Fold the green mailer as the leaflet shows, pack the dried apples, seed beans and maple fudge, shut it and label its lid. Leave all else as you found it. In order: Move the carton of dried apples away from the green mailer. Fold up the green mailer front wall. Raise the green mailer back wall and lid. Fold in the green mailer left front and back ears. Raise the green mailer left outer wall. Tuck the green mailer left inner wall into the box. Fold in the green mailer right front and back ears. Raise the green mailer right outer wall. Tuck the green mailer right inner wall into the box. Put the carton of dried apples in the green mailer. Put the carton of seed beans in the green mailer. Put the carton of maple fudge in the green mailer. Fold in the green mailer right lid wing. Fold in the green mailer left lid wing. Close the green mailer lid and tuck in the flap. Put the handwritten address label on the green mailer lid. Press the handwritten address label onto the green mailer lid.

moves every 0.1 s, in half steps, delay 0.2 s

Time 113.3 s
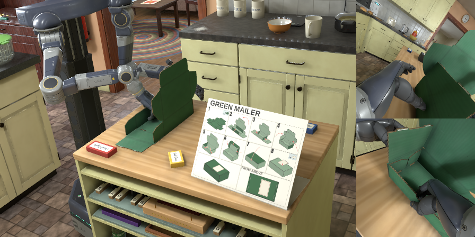C528 R449719678484596524595522478000t518541623i521554624m503550623r489545619l473553609e356668649 L491709697488529405403515517096t510508624i521396625m504396625r487395622l472397603e409709796

L478500485502496490500t506492500i500510499m500512500r500511500l500512504
L481502488503496492500i501508499m500512500r500511500l500512501
L481502488503498492500t507499499i500510500m500512500r500511500l500506500
L482502489502498490500t506499499i500506500m500505500r500510500l500504500
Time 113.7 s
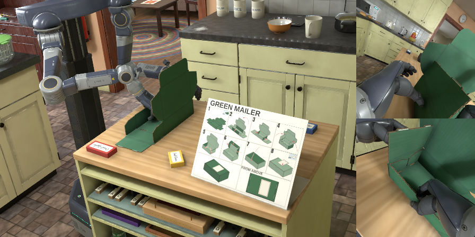C528 R449719678484596524595521478000t518541623i521555624m503550623r489545619l473553609e356668649 L489708697490532406403520517075t508498625i521409626m504408625r487407622l473410609e407709796

L483500491502496490500t507492500i500505500m500505500r500505500
L483502491502498490500t506497501i500504500r500503500
L483500491503498489500t506496501
L486500491503498489500t507497501
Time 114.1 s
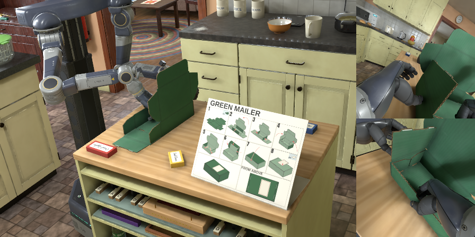C528 R449719677484596524595521478000t518541623i520555625m503550623r489545619l473553609e356668649 L487707697494535406405527516057t509490624i521418625m504419625r488419622l473418609e405709796

L486502491502498490500t507486499i500507499m500504499
L486502491502498490500t507500501i500501500m500500499
L488500492503498489500t508502501i500499500m500499500
L487500495503500489500t508508501
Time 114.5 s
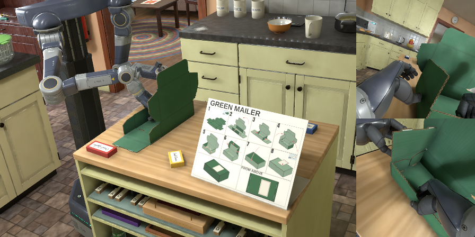C528 R449719677484596524595521478000t518541623i520555625m503550623r489545619l473553609e356668649 L485707697498538407408535516046t508483624i521422625m504422625r488420622l473418609e402708797

L485502495502500490500t510510501
L483502494502500490500t511511501
L482502495502500490500t511514501
L480502493503502492500t512515501
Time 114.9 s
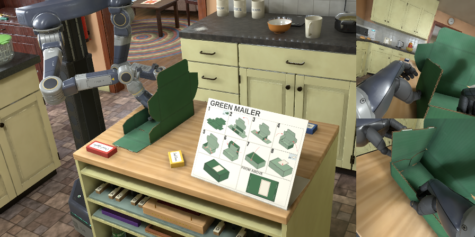C528 R449719677484596525595521478000t518541623i520555624m503550623r489545619l473553609e356668649 L484707696503540409411542516041t510477623i521422625m504421625r488420622l473418609e401708798

L482502492505502490500t513517501
L483502491503502492500t514518502
L485502489502502496500t514519502
Lt514520501
